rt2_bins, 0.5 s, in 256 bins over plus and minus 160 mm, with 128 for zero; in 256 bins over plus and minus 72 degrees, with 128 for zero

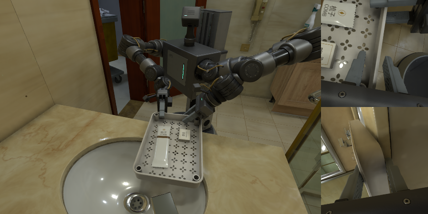R 426 343 17, 50 84 -24, -13 -20 -97, 36. L 341 401 28, 50 -41 -76, -64 -77 0, 30. Camera 705 837 467, -40 -72 -57, -88 48 0

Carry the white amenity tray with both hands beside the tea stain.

0 128 128 128 128 128 128 195 128 127 127 123 122 128 254
